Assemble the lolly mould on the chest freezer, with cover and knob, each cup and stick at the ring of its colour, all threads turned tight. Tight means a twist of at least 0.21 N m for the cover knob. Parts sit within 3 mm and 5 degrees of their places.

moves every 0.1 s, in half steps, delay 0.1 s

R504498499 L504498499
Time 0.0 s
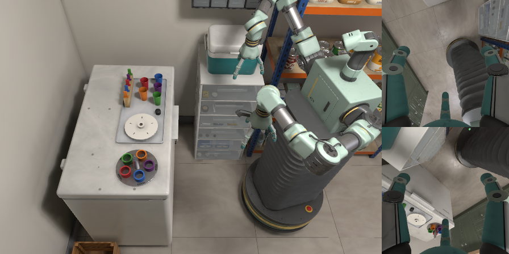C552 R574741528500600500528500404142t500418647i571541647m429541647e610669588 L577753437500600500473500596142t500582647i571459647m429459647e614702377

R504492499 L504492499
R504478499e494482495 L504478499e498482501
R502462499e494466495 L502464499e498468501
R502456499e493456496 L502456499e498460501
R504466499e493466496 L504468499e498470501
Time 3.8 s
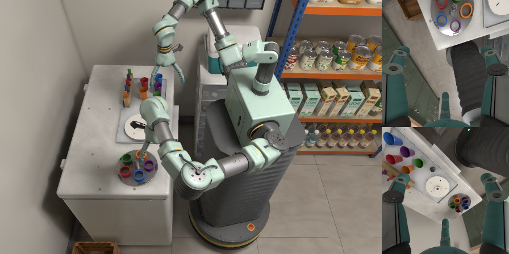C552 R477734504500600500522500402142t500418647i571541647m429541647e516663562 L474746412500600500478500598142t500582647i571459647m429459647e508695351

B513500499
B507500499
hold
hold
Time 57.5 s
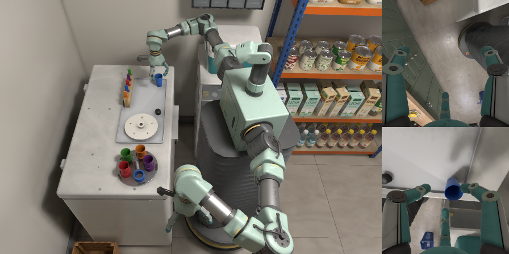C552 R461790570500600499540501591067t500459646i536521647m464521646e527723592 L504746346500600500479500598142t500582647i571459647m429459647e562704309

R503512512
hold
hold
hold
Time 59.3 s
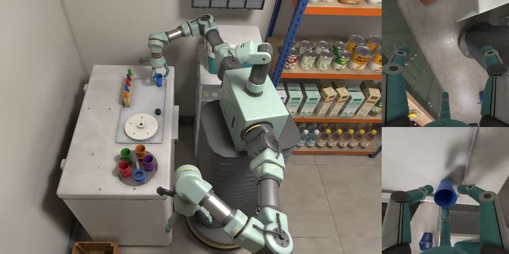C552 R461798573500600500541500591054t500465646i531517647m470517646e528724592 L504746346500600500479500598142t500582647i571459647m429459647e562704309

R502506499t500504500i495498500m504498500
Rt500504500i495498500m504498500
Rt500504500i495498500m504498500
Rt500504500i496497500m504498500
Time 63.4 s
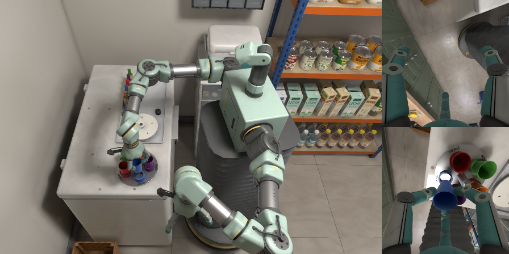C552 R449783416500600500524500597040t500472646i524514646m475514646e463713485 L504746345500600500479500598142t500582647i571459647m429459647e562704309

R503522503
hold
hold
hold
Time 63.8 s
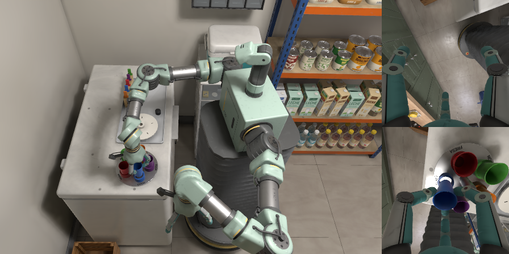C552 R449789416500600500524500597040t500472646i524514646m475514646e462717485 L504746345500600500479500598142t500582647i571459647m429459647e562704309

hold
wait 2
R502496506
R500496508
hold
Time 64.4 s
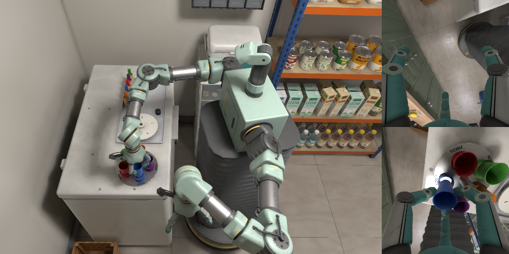C552 R449789416500600500524500597040t500472646i524514646m475514646e462717485 L504746345500600500479500598142t500582647i571459647m429459647e562704309

hold
hold
R501506502t500508497i489495496m511496496
R501516502
R501530504
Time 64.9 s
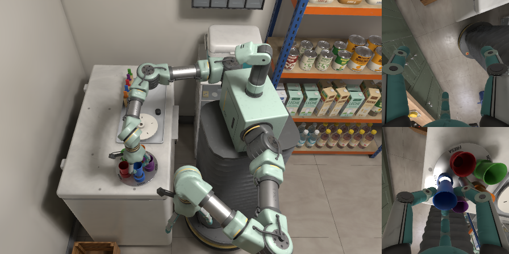C552 R449789417500600499524501597040t500472646i524514646m476514646e462717485 L504746345500600500479500598142t500582647i571459647m429459647e562704309

R501538504
R501540504
R502536501501500502500
R503526503
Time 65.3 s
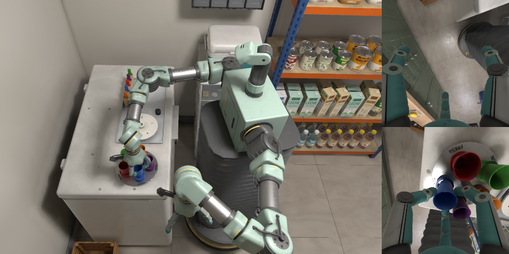C552 R448796417500600500524500597040t500473646i524514646m476514646e462721485 L504746345500600500479500598142t500582647i571459647m429459647e562704309

R503516503
R501506504
hold
hold
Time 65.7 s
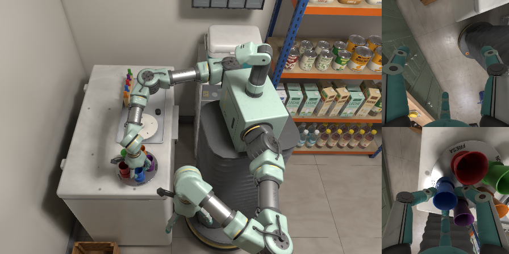C552 R449800417499600500524500597040t500473646i524514646m476514646e462723484 L504746345500600500479500598142t500582647i571459647m429459647e562704309

hold
R501502504t500504499i494498499m506497499
Rt500499500i499500500m501500500
Rt500498500i501501500m499501500
R501500504t500497500i502501500m498501500
R501490504t500497500i503502500m497502500
R501474504t500492500i508504500m493504500
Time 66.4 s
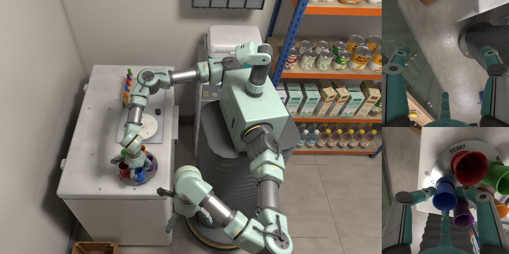C552 R449800417500600500524500597044t500470646i525515647m474515646e462724484 L504746345500600500479500598142t500582647i571459647m429459647e562704309

R503450503500504500500
R504428505500510500500i506503500m495503500
R502402514500516500500t500498501
R500390529500520500500t500499501
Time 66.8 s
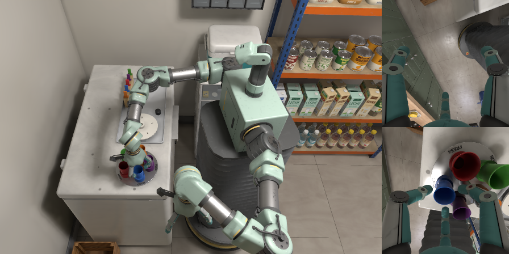C552 R448793417500600500526500596059t500463646i533519647m468519646e462719485 L504746345500600500479500598142t500582647i571459647m429459647e562704309

R498402563500522500500
R496430595499524498500
R493470619499526498500
R491502628499526498500
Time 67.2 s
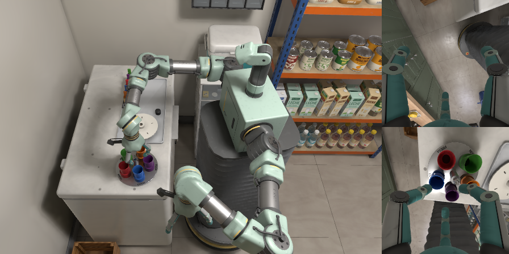C552 R448777426499600500539500592061t500461647i534519647m467519646e462708495 L504746345500600500479500598142t500582647i571459647m429459647e562704309

R491528628500526500500
R493544625502526499500
R493552621502526499500
R495556618502526499500
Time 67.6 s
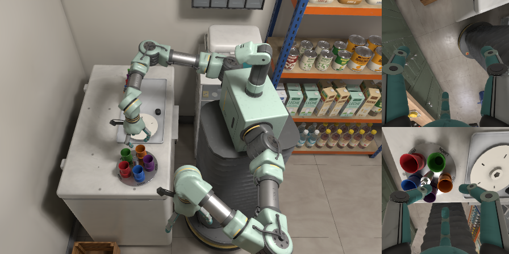C552 R446780448500600500553500585061t500462647i534519647m467519646e462709516 L504746346500600500479500598142t500582647i571459647m429459647e562704309

R495558618500526500500
R495558618500526500500
R493558619500524500500
R494556616500520500500
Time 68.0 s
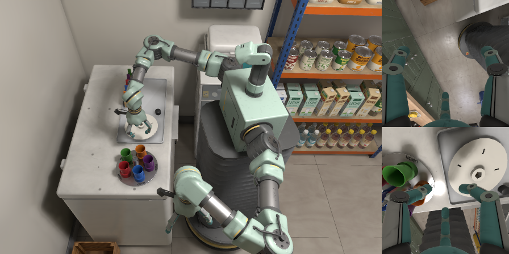C552 R445790469500600500566500575061t500462647i534519647m467519646e466716535 L504746345500600500479500598142t500582647i571459647m429459647e562704309

R495550604500516500500
R496542587500514500500
R498534557
R499526532
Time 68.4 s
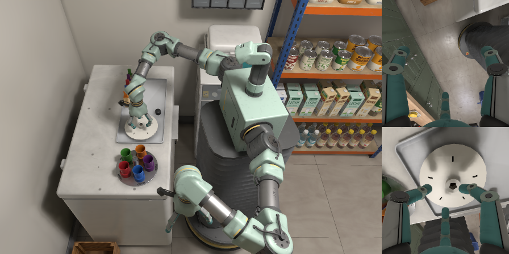C552 R444800488500600500574500567061t500462647i534519647m467519646e472722549 L504746346500600500479500598142t500582647i571459647m429459647e562704309

R501516510
hold
hold
hold
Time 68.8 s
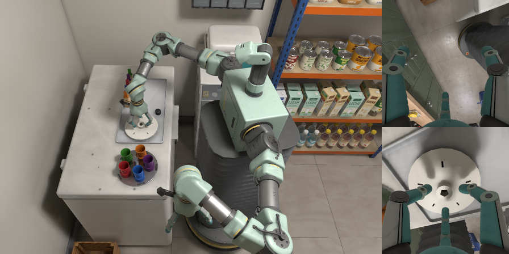C552 R444804492500600500575500566061t500462647i534519647m467519646e474724552 L504746345500600500479500598142t500582647i571459647m429459647e562704309

hold
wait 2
R501498498
hold
hold
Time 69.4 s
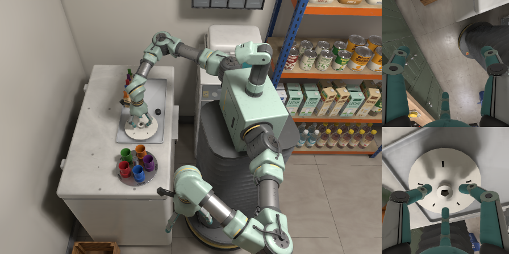C552 R444804491500600500575500566061t500462647i534519647m467519646e474724552 L504746346500600500479500598142t500582647i571459647m429459647e562704309

hold
hold
R502506501t500506500i495498500m504498500
R502514501
R500520500t500506500i495497500m504497500
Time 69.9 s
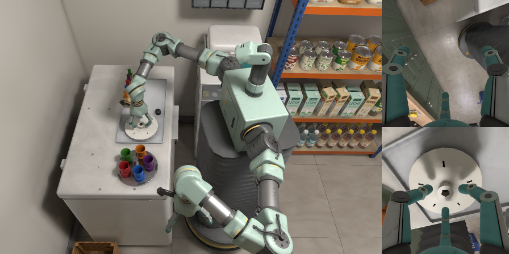C552 R444804491500600500575500566057t500465647i532519647m468519646e474724551 L504746346500600500479500598142t500582647i571459647m429459647e562704309

R500518500t500506500i496497500m504497500
R501514502t500506500i496497500m504498500
R502510501t500506500i496497500m504498500
R502506501t500506500i496497500m504498500
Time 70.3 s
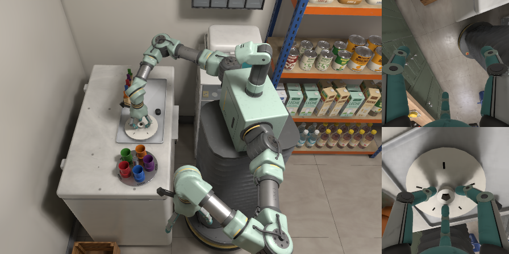C552 R443808491500600500575500566044t500472647i527515647m473516646e473726551 L504746345500600500479500598142t500582647i571459647m429459647e562704309

Rt500506500i495498500m504498500
Rt500503500i495498500m504498500
Rt500499500i499500500m504498500
Rt500502499i498498499m501499500
Rt500511496i488493495m510494496
